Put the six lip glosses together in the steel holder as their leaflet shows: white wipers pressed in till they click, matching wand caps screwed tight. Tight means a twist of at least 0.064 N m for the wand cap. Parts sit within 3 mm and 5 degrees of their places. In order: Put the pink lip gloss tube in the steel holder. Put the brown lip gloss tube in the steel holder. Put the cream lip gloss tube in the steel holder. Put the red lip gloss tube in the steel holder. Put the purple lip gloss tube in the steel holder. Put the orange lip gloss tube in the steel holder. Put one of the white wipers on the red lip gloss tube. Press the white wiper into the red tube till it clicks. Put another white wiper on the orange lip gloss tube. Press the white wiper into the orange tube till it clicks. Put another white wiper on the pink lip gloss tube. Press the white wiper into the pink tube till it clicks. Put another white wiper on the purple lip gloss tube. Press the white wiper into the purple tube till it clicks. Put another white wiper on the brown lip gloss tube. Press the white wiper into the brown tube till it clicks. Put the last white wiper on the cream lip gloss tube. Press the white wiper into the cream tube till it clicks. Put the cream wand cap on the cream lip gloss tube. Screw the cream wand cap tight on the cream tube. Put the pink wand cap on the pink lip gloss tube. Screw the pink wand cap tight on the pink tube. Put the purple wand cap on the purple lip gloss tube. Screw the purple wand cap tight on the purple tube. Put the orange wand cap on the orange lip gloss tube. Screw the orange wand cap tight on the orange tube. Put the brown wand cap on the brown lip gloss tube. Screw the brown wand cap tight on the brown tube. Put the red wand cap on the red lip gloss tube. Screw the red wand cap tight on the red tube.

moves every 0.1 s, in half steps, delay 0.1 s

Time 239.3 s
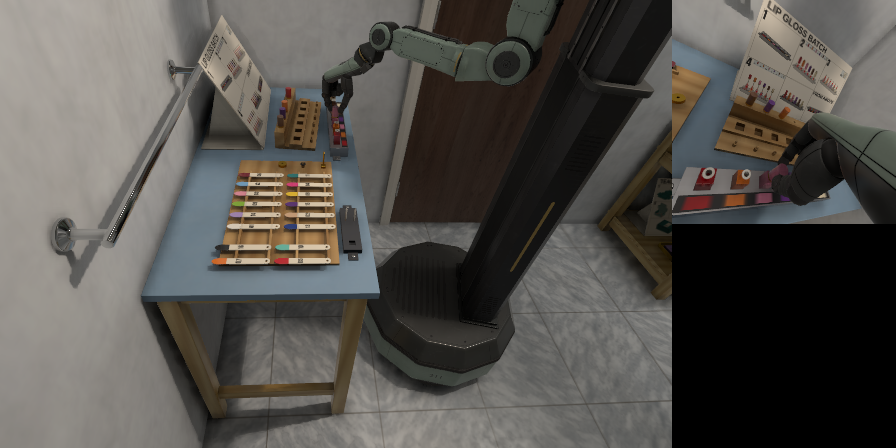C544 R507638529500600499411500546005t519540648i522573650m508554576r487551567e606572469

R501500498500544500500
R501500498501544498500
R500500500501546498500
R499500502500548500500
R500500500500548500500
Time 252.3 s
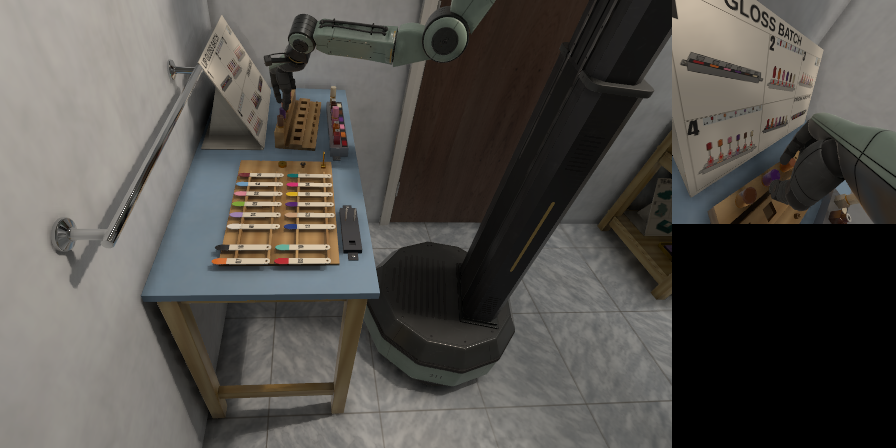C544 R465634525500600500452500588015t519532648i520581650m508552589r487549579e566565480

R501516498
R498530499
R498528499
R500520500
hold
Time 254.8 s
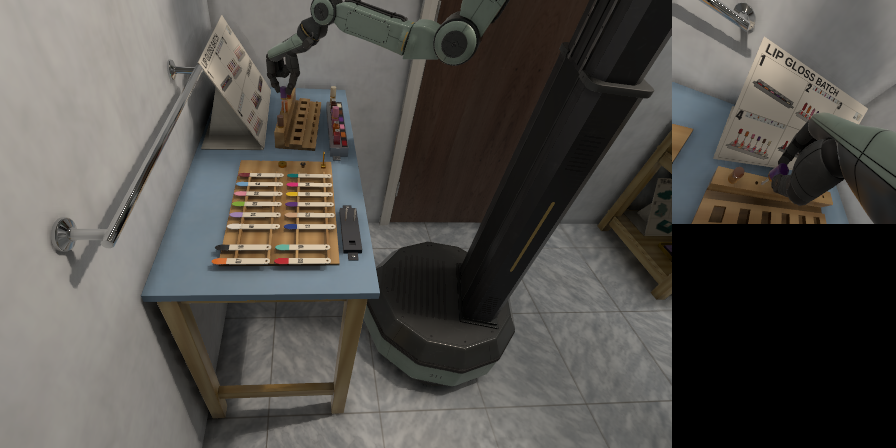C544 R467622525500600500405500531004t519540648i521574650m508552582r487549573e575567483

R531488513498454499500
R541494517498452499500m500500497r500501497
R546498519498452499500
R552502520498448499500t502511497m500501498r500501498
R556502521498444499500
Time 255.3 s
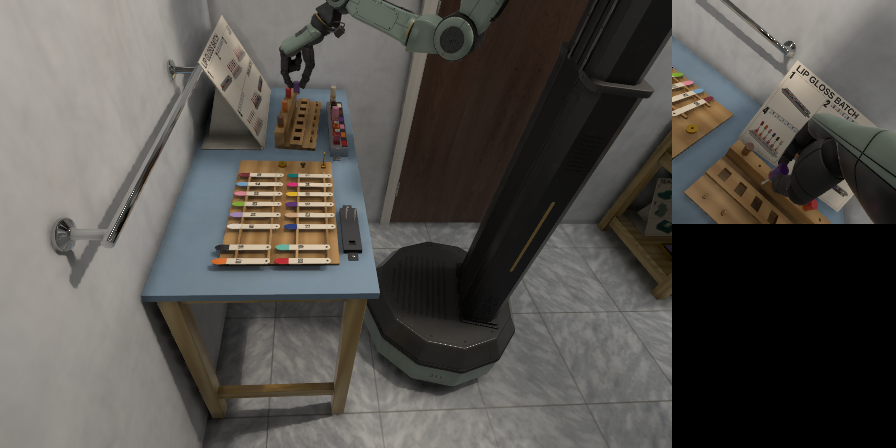C544 R478620529499600500401499485004t519540648i521574650m508553577r487551569e577567489

R557502524499442497500
R561502525499440497500
R565502525499436497500
R565500525499434497500
R565502525500432496500
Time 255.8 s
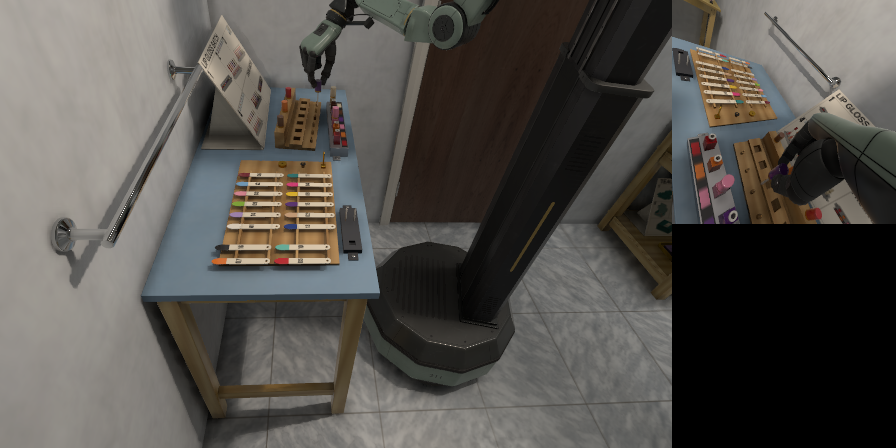C544 R494620536499600500426499432004t520540648i521574650m508554576r487551568e575564498

R564504524500434496500
R544508519500444496500
R524510510500456496500
R510506502500474496500
hold
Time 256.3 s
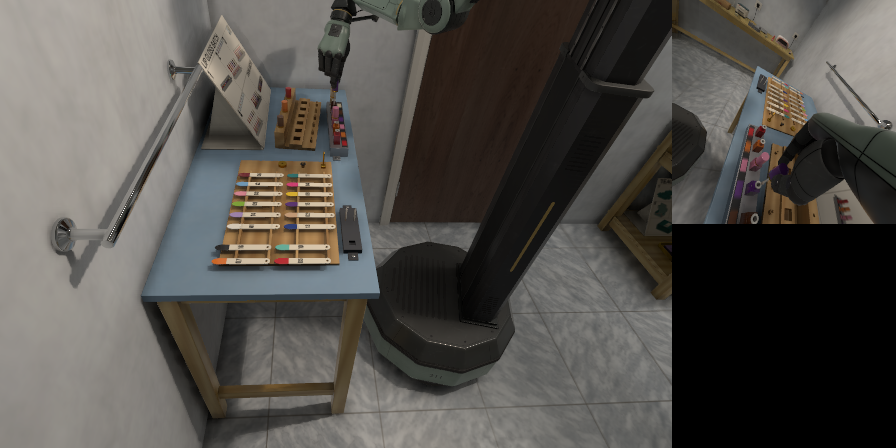C544 R506622541499600500470499405004t520540648i521574650m508554576r487551568e569559508

R500500500
hold
R502502501
R502510501501496498500
R502518501500492500500
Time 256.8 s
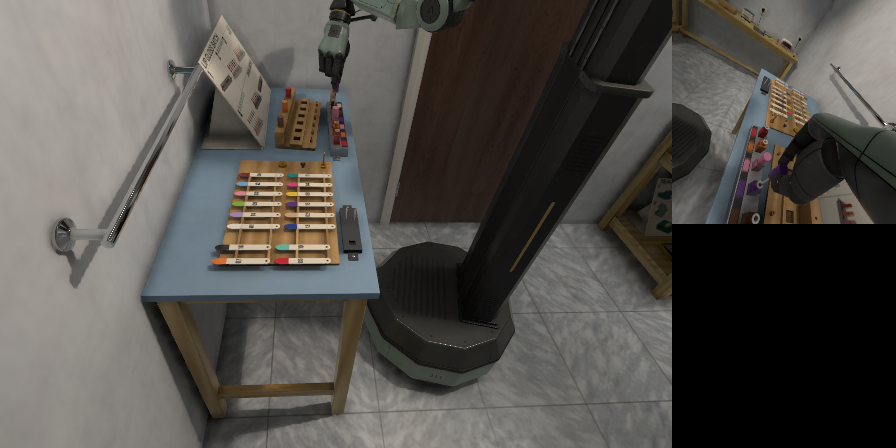C544 R507622541500600500471500404004t520540648i521574650m508554576r487551568e568558509

R500520500500490500500
R500518500500488500500
R500518500500478500500
R500518500500470500500
R498518499500466500500
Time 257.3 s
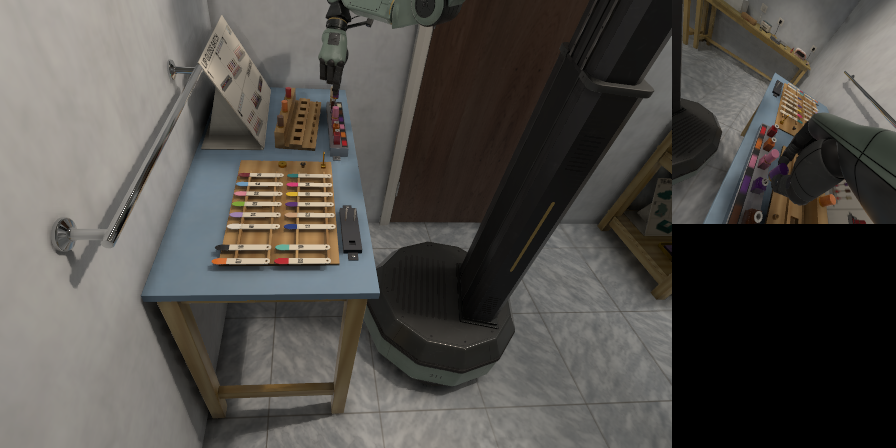C544 R507628541501600500487500401004t520540648i521574650m508554576r487551568e565555511

R500518500500464500500
R500518500500464500500
R499518497501464498500
R498518499503466499500
R498516499502474501500
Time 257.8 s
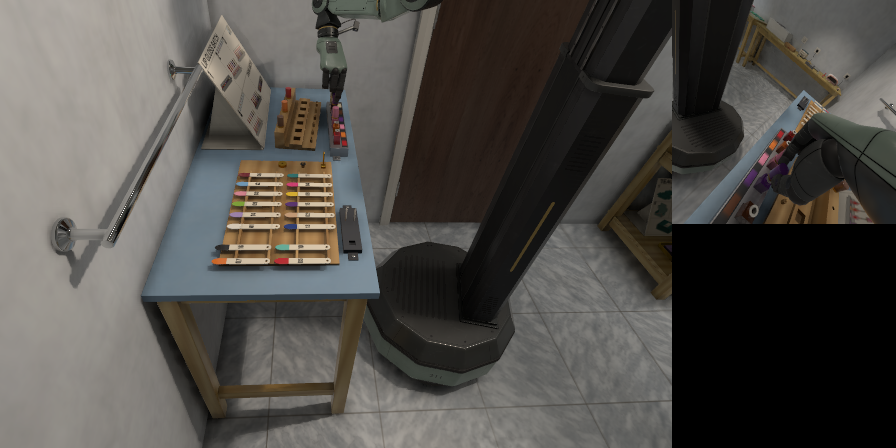C544 R507633541501600500521500402004t520540648i521574650m508554576r487551568e555548515

R500512500500500500500
R500508500500524500500
R502506501500534500500
R502506501500540500500
R500506500500560500500
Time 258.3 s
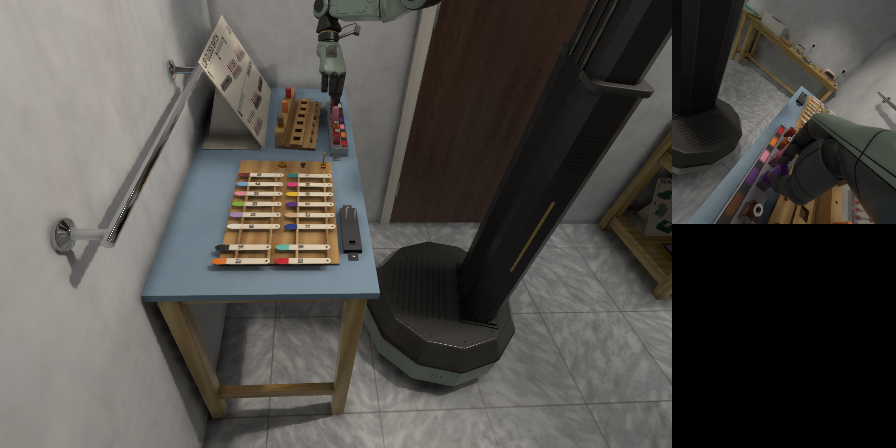C544 R506636541501600500510500400004t520540648i521574650m508554576r487551568e555548516

R500502500500580500500
R502502501501572503500
R502504501501552503500t503511497r500501499
R500506500499556502500
R499504502500576500500
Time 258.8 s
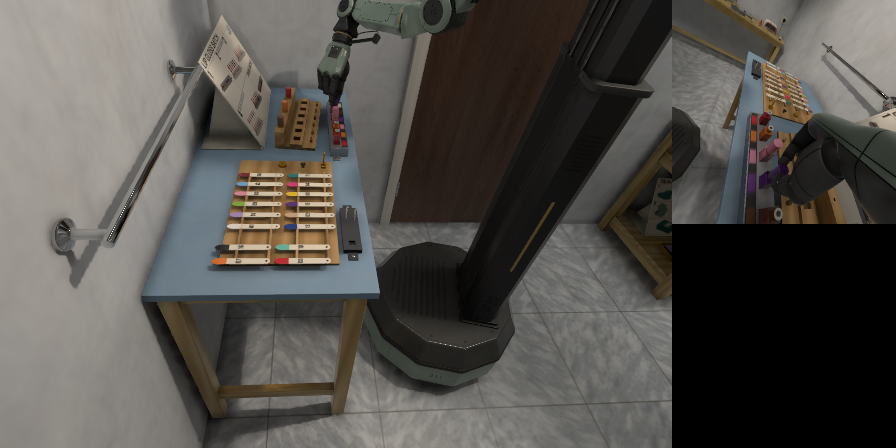C544 R506637541501600500451500413004t520540648i522574650m508554576r487552567e570559509

R502504501502586501500
R503504499501586503500
R503504499501584503500
R502504501502576501500
R501504498502570501500
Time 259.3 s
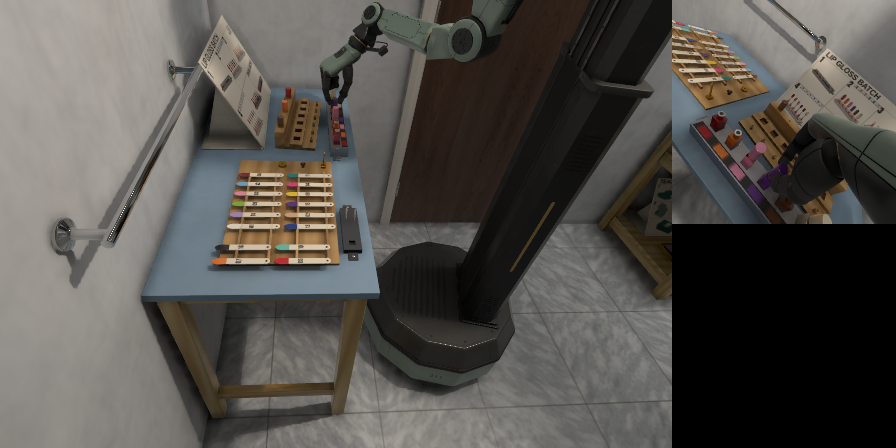C544 R507637541500600499403500474004t520540648i522574650m508554576r487552567e587569491

R501504498502566501500
R501504498502560501500
R501504498502552501500
R500504500502548501500
R500504500500548500500
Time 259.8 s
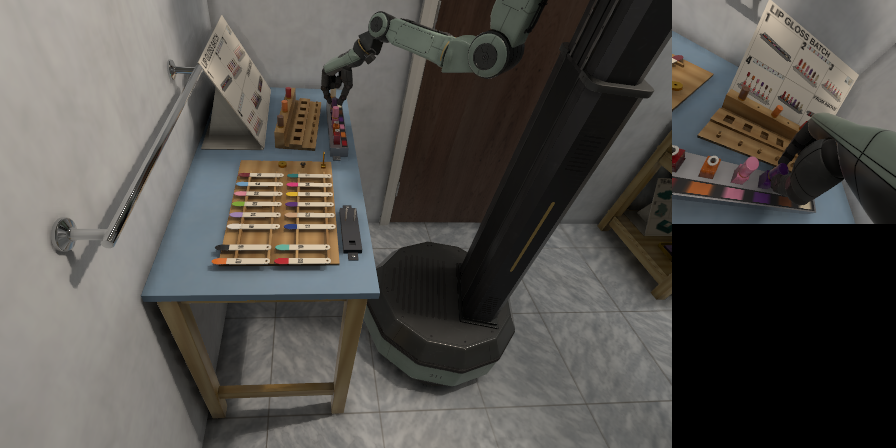C544 R507637541500600499405500531004t520540648i522574650m508554576r487552567e597572477

R501504498501548498500
R501504498501548498500
R501504498501546498500
R501504498503546499500
R501504498503546499500
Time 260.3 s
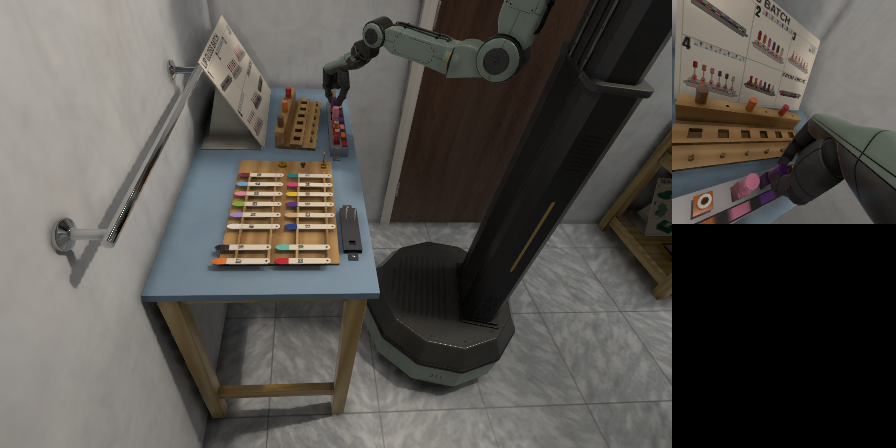C544 R507637541500600499429500570004t520540648i522574650m508554576r487552567e601572473

R501504498500548500500
R500504500500550500500
R500504500501550498500
R500502500501552498500
R500504500499556497500
